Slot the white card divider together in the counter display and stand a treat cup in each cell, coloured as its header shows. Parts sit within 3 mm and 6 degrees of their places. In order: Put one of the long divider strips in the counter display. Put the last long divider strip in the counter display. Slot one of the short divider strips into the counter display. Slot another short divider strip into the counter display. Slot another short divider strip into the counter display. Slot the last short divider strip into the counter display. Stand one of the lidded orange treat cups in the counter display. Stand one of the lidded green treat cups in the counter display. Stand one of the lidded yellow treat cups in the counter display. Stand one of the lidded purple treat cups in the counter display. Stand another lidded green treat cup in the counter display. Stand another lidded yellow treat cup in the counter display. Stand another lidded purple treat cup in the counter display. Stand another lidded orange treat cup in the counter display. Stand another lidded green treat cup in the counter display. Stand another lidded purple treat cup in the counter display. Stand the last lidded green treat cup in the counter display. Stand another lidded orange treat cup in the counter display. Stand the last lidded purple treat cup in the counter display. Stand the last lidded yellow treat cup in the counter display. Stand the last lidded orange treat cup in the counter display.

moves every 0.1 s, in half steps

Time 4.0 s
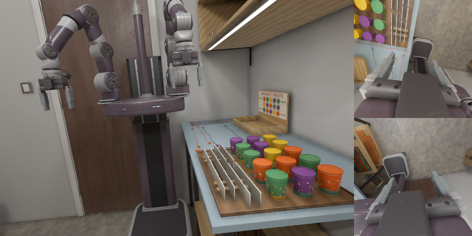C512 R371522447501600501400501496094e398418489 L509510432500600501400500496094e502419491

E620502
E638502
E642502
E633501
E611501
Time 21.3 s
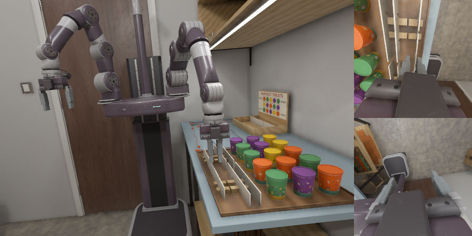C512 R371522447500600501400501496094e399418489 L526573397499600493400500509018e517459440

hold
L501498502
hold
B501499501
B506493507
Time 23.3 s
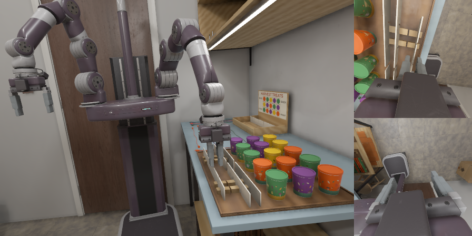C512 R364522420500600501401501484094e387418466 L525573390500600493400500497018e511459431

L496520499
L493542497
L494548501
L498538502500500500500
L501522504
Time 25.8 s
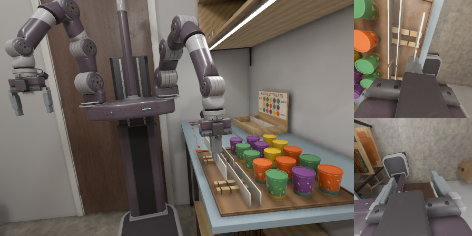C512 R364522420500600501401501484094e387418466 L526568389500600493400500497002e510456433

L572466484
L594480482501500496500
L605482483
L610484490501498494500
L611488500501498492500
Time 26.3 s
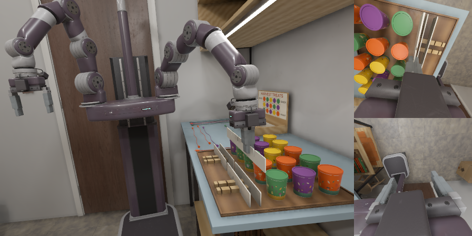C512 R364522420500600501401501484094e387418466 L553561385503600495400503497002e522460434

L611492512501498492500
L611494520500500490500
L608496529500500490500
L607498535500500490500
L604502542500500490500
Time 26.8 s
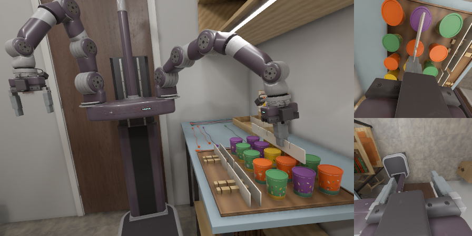C512 R364522420500600501401501484094e387418466 L582561391510599495401510496002e535469438

L603502546500498490500
L598502555500498490500
L594502564501500492500
L585504573501500494500
L578504580
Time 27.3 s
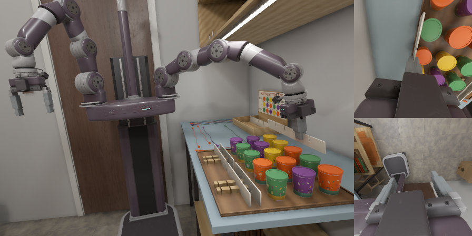C512 R365522420500600501401501484094e387418466 L607562407515599496401515496002e547476446

L569504588501498496500
L562504593
L554504596
L547506598502500500500
L534508596502500502500
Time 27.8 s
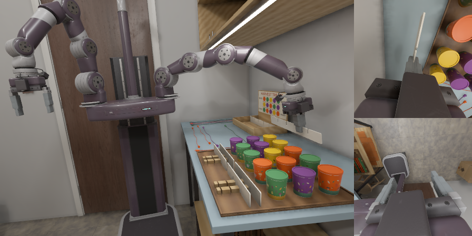C512 R365522420500600501401500484094e387418466 L622564430516599496401516495002e556479459

L525508589501500504500
L515504568
L507502552500500502500
L506502558501500504500
L506504576501498504500
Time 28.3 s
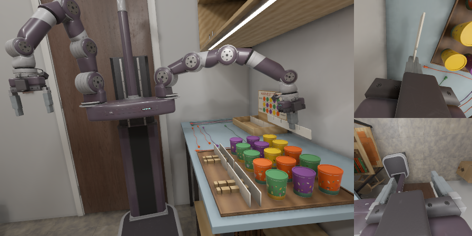C512 R364522420500600501401500484094e387418466 L627566450512599496401512495002e560479470

L506506596501498504500
L503506607501500506500
L499506602501500506500
L496504588501500506500
L495500566
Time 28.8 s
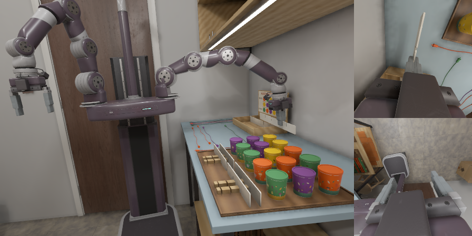C512 R365522421500600501401500484094e387418466 L627568474508600496400508495002e563478484

L494500550500500502500
L492500560501500504500
L489502581501500504500
L484502598501500504500
L481500605501500506500
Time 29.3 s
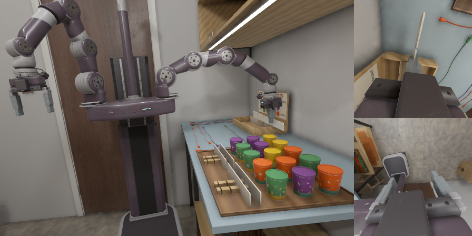C512 R365522420500600501401500484094e387418466 L625569496504600496400504495002e563477495

L477500603
L476500599501500504500
L475498595
L477498591503500504500
L480498574
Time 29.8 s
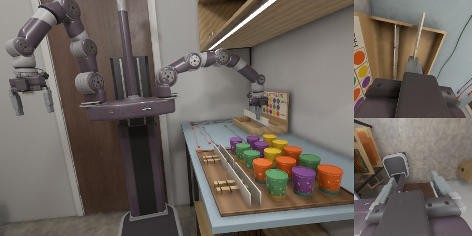C512 R364522421500600501401500484094e387418466 L619570521501600496400500495002e561476509

L484498553
L490498528
hold
hold
hold
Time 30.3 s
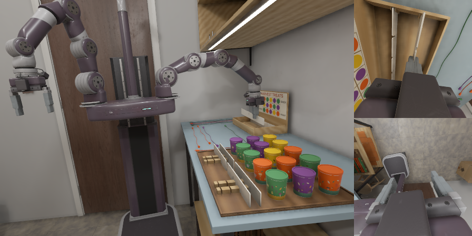C512 R365522421500600501401500484094e387418466 L617570527500600496400500495002e560476513

hold
L498496498
L497496496
hold
hold
hold
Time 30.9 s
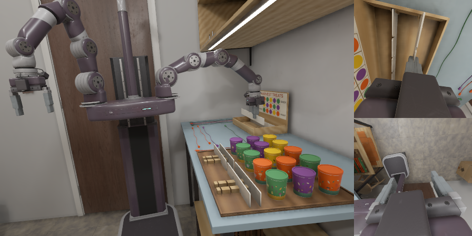C512 R364522421500600501401500484094e387418466 L617569526501600496400500495002e560476513

L498510498
L498522498498500500500
L499518494
L499508492
L497506492498500500500
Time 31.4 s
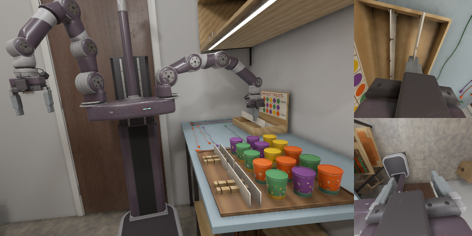C512 R365522421500600501401500484094e387418466 L617573525500600496400500495002e561479513

L498510498494500501500
L498522500
L498532500498500500500
L498534500
L498532500
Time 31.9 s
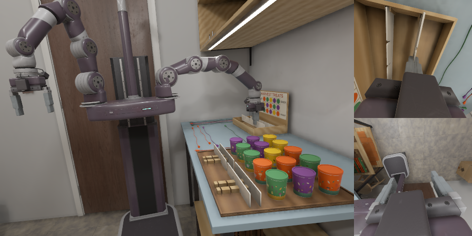C512 R365522421500600501401500484094e387418466 L617580525500600492400499495002e562485514

L498524500
L498516500
hold
L498506498
hold
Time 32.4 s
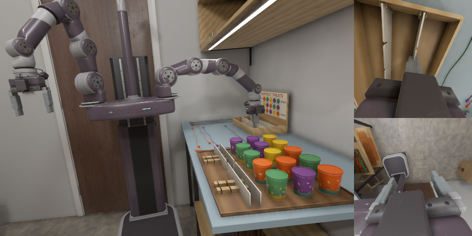C512 R364522421500600501401501484094e387418466 L617583525500600492400500495002e562488515

hold
L498506498500500500511
hold
L498502500
L498496500
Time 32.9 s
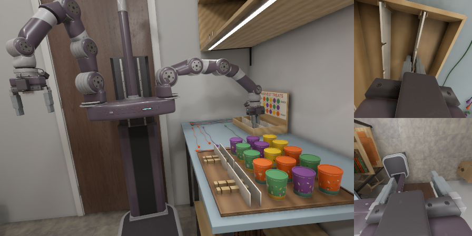C512 R365522421500600501401500484094e387418466 L617584525500600492400499495013e562488515

L498476498
L499444496
L502436475
L507458442
L512482413500500500505
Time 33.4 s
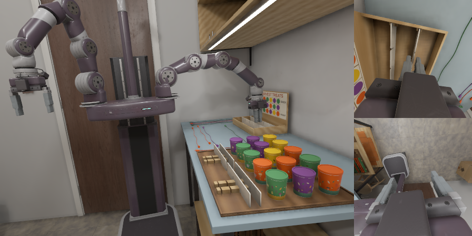C512 R364522421500600501401500484094e387418466 L618574517500600492400500495013e561479511

L514492398
L513494392
L512494391
L510494389498500498500
L506494390497500496500
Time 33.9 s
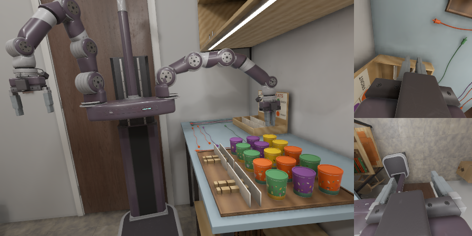C512 R365522420500600501401500484094e387418466 L622573491500600493400500495018e563479495

L504492390497500496500
L500492391495500497500
L498492391495500497500
L496492391495500497500
L492490390495502495500
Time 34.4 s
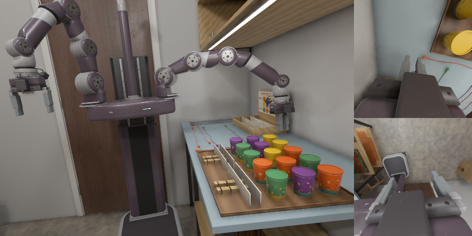C512 R365522420500600501401500484094e387418466 L622571459504599490400503495018e562479479

L486490391
L480488392495500497500
L474490395495500497500
L469490396493500497500
L465488396493502497500
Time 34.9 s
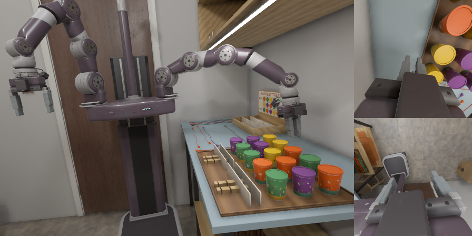C512 R365522420500600501401500484094e387418466 L616569430507599487400506495018e557479464

L461488399493502497500
L457488400493500497500
L449488403494500499500
L442484406492502499500
L437484411492502499500
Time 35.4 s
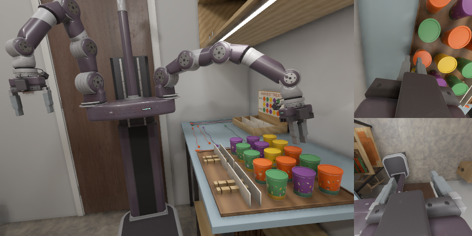C512 R365522420500600501401500484094e387418466 L603566403508598481400508496018e550478450

L429484416492502501500
L422482422492502503500
L419482426490500504500
L416476435490500504500
L412468444490502504500
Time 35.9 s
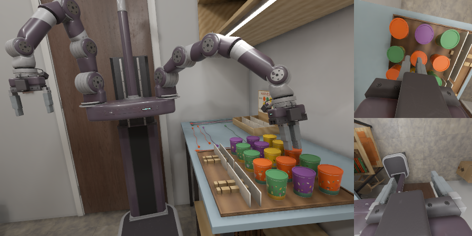C512 R365522420500600501401500484094e387418466 L582562383506596474400506496018e539471441

L412458456488502504500
L414448472488502504500
L418444485490502504500
Re500502498 L424442496490502504500e460430513
L430440504491502506500
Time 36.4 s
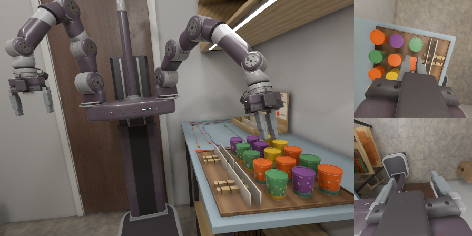C512 R364522420500600501401500484094e387418466 L563550377504594466400503497018e526455441

L430440505491502506500
L432442505492500503500
L438446504492500503500
L454458504494502503500
L478480504
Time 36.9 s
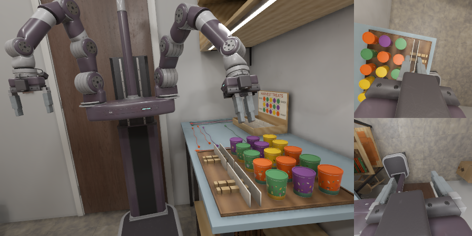C512 R364522420500600501401501484094e387418466 L546535378502591459400500497018e516441447

hold
L503500504500500502500
L501498504
hold
hold
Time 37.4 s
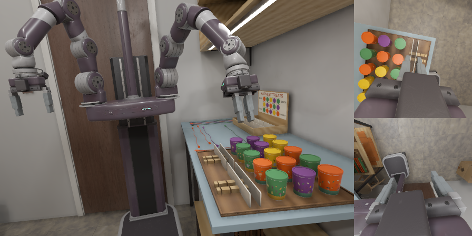C512 R364522420500600501401500484094e387418466 L546535378501591459400500497018e516440448

hold
L501498504
hold
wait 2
R498502502 L498502502
R498510502e500512498 L498510502e500512500
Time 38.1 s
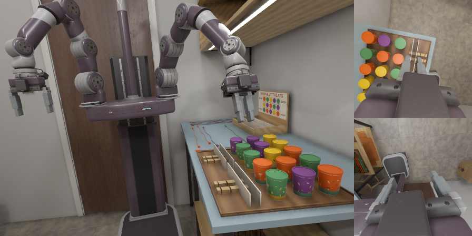C512 R364523420500600501401500484094e387418466 L546536378501591459400500497018e516441448

R500524502e500526500 L498522502e500526500
R500536502e500536500 L498534502e500536500
R500546502e497540494 L500544502e502542498
R498546502e497540494 L500546502e503544495
R498540502e500538498 L500540502e502540498
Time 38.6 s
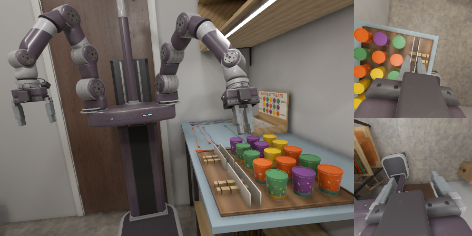C512 R364533420500600501401501484094e386427465 L546546378501591459400499497018e516450447

R498534502e500536502 L498534502e500536500
R500532502e500536502 L498532502e498536500
R500536502e500536500 L498534502e500538500
R498536502e500538500 L500534502e500538500
R498538502e500538500 L500536502e500538500
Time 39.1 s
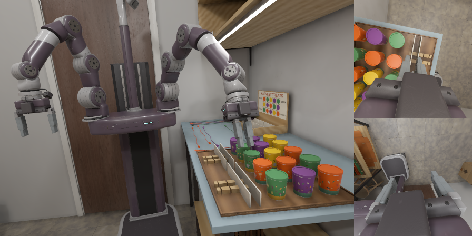C512 R364543420500600501401501484094e386437465 L546556378501591459400500497018e516460447

R500536502e500538502 L498536502e500538500
R500536502e500538502 L498536502e500538500
R498534502e500538502 L500534502e500538500
R498536502e500538500 L500536502e500538500
R500536502e500538498 L500536502e500538500
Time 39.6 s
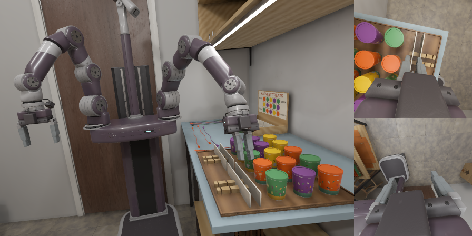C512 R364553420500600501401501484094e386448465 L546566378501591459400500497018e516470447

R500534502e500536500 L498534500e500536500
R498532502e500536502 L498530500e498534500
R498524502e503534508 L498522502e497530505
Re503522508 Le499520504
L500500502
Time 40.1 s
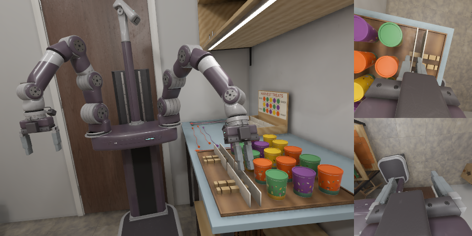C512 R364560420500600501401500484094e387456466 L545573378501591459400499497018e516478448

hold
hold
hold
L498518500
L498536500
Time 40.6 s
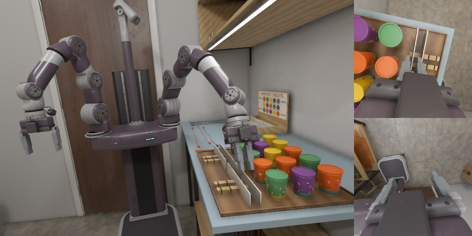C512 R364560420500600501401501484094e387456466 L546575378501591459400500497018e516479447

L498540500
L500532500
L500520502
L498510502500500500482
L498502502
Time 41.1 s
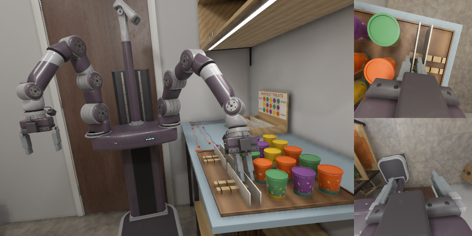C512 R364560420500600501401500484094e387456466 L545582378501591460400499497017e518483445

L498498502
hold
hold
hold
hold
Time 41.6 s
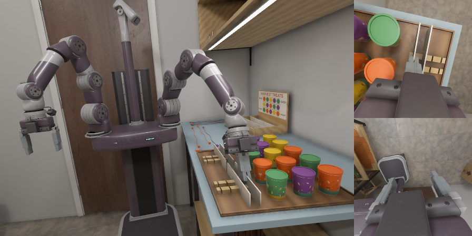C512 R364560420500600501401501484094e387456466 L545582378501591459400500497002e518483445

L498464502
L499426504
R498500502 L501408508
L507414515500496500500
L516438538500490500500
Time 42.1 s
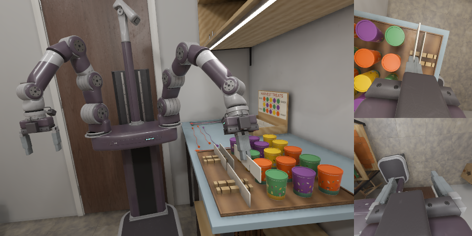C512 R364560420500600501401501484094e387456466 L546564380502591459400500495002e514475451

L529462566500484500500
L539482589500478500500
L546492604500474500500
L546498608500472500500
L547500610502472500500
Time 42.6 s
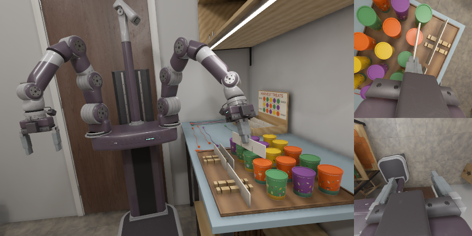C512 R364560420500600501401501484094e387456466 L557561405510591459403499474002e513467466

L547500610502472500500
L547500610502472500500
L547500612502472500500
L547502612502472500500
L547502612502472500500
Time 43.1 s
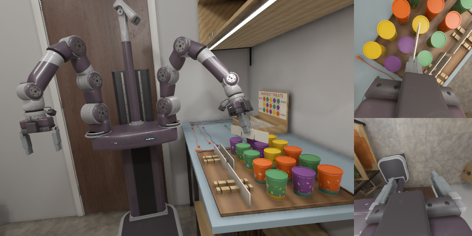C512 R364560420500600501401501484094e387456466 L569561433520591463413499451002e512464479

L547500610502472500500
L547500612504472499500
L545500612504472499500
L545500612502472500500
L547500610502470500500
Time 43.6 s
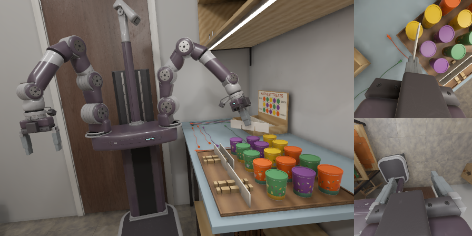C512 R364560420500600501401501484094e387456466 L581561462527591469428498431002e514463488

L547502610502470500500
L545502612502472500500
L545502612502472498500
L545502612502472498500
L545504610502472500500
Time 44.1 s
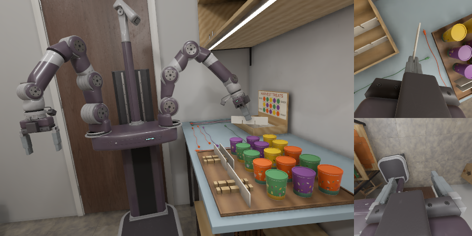C512 R364560421500600501401501484094e387456466 L593562491534591477448498415002e519465497

L545506610502472500500
L545506612502470500500
L543508613502470500500
L543508611502472498500
L545506610504472497500
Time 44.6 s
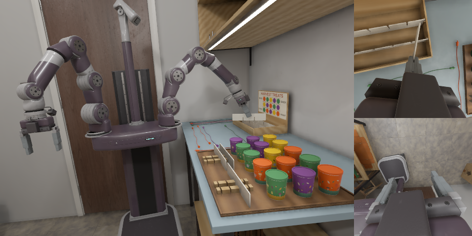C512 R364560421500600501401501484094e387456466 L605564520539591487471498404002e528471508

L545506610502472500500
L543506611502472500500
L543506611502472498500
L542506609502472498500
L542508607502472498500
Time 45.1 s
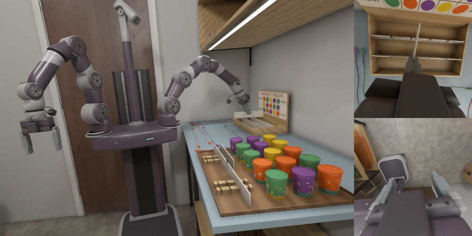C512 R364560421500600501401501484094e387456466 L616566546540592496493499400002e538482520

L539508603502476498500
L529510580502486498500
L519512554502494498500
L510506527
hold
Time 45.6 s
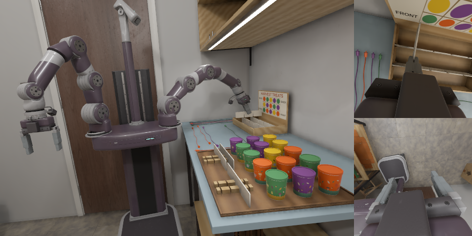C512 R364560421500600501401500484094e387456466 L623569564541591501504499400002e544493529

hold
hold
L498498500
hold
L498498498
L499496496
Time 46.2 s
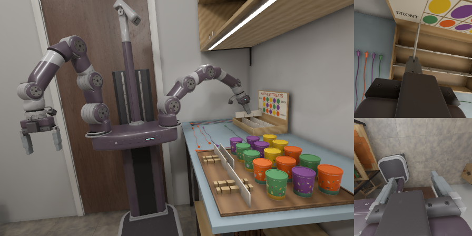C512 R364560421500600501401500484094e387456466 L623569564541591501504499400002e544493530

hold
hold
hold
L506504497
L512512496502498502500
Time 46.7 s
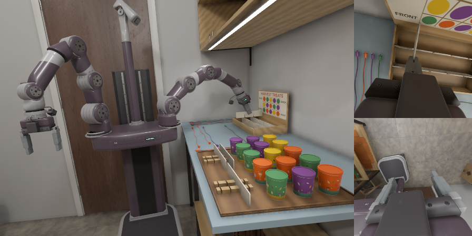C512 R364560421500600501401500484094e387456466 L624570564541591501505499400002e544494529

L510520496
L504524497
L498528498
L498534498
L498534498
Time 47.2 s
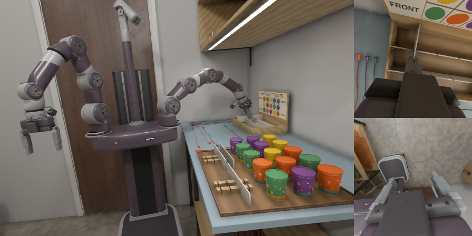C512 R364560421500600501401500484094e387456466 L625578564540592502505500400002e547498530

L497528496
L497520496
L498514498
L498508498
hold
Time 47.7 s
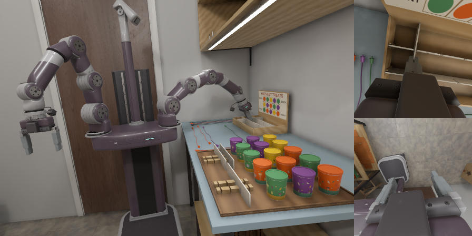C512 R364560421500600501401501484094e387456466 L625582564541591502505500400002e547500530

hold
L498506498498500500511
hold
L500504500
hold
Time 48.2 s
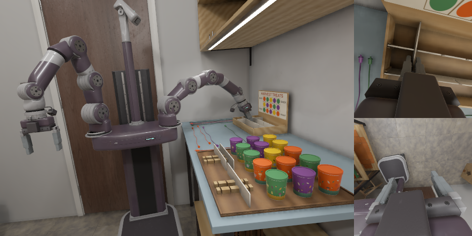C512 R365560421500600501401500484094e387456466 L625583564540591502505499400013e548501530

L498476498
L498440498
L495416495500502500500
L492412487500504500500
L480432467500510500500
